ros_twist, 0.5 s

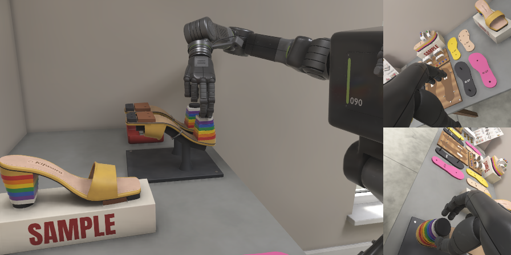R 404 -217 166, 0 2 -100, 33 94 2, 40, tips 15 19 125, 24 74 126, 6 74 126, -10 40 66, -21 39 60. L 325 264 316, 0 0 -100, -100 0 0, 96, tips 15 12 123, 21 -106 124, 4 -106 125, -13 -107 122, -28 -104 102. Base. Camera 708 534 343, -32 -91 -27, -94 33 1

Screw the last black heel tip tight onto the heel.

right_twist: {linear: {x: 0.001, y: 0.001, z: 0.000}, angular: {x: 0.00, y: 0.01, z: 0.87}}
right_gripper: {position: 0.015}
right_thumb: {thumb_x: 0.000, thumb_y: 0.006, thumb_z: -0.001}
right_index: {index_x: 0.001, index_y: -0.009, index_z: 0.000}
right_middle: {middle_x: 0.000, middle_y: -0.014, middle_z: 0.000}
right_ring: {ring_x: 0.000, ring_y: 0.000, ring_z: 0.000}
right_little: {little_x: 0.000, little_y: 0.000, little_z: 0.000}
left_twist: {linear: {x: 0.003, y: 0.002, z: -0.001}, angular: {x: 0.00, y: 0.00, z: 0.00}}
left_gripper: {position: 0.096}
left_thumb: {thumb_x: 0.000, thumb_y: 0.000, thumb_z: 0.000}
left_index: {index_x: 0.000, index_y: 0.000, index_z: 0.000}
left_middle: {middle_x: 0.000, middle_y: 0.000, middle_z: 0.000}
left_ring: {ring_x: 0.000, ring_y: 0.000, ring_z: 0.000}
left_little: {little_x: 0.000, little_y: 0.000, little_z: 0.000}
cmd_vel: {linear: {x: 0.000, y: 0.000}, angular: {z: 0.000}}
